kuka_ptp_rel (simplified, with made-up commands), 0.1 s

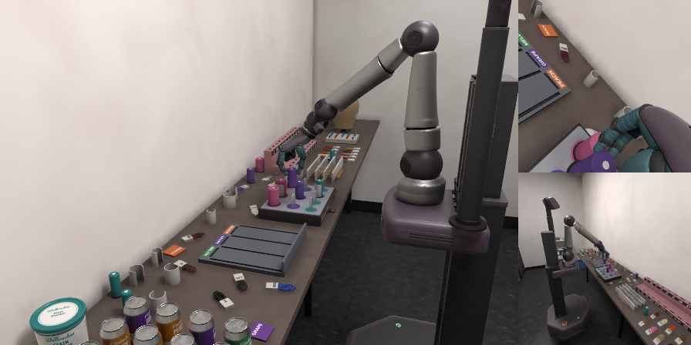R joints 55 10 38 121 35 24 -63, 469 -63 173, 0 0 -100, 96 26 -1, 25, tips 14 25 124, 23 66 125, 6 65 125, -10 42 56, -22 41 51. Torso joints 561. Base. Camera 104 1250 642, 33 -89 -33, -94 -34 -3

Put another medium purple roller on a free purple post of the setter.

PTP_REL {A1 0.07, A2 0.02, A3 0.01, A4 -0.01, A5 0.02, A6 0.03, A7 -0.07}
GRIP(10.7)
